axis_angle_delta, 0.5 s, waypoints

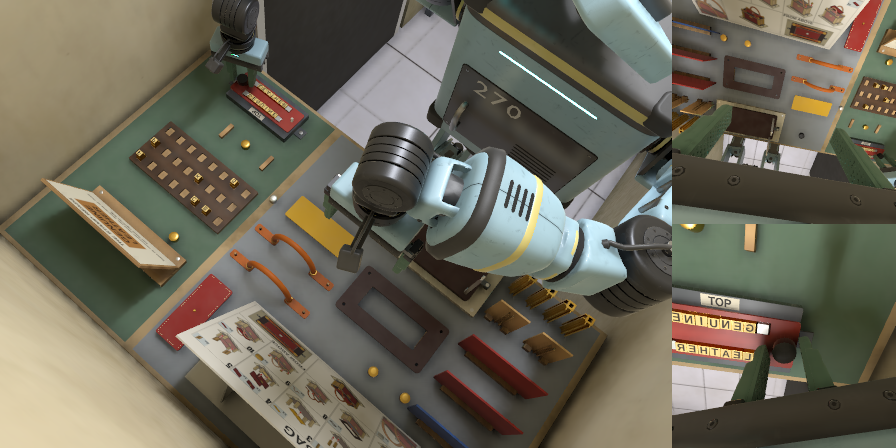R 214 -548 45, 1 1 -100, 38 -93 0, 34. L 459 -60 399, 0 0 -100, 0 -100 0, 110. Base. Camera 726 27 1115, -33 -17 -93, -63 77 9

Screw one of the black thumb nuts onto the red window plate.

right position: 0.1 -0.2 -0.1; rotation: -0.01 -0.01 1.00 61.5
left position: 0.0 0.0 0.0
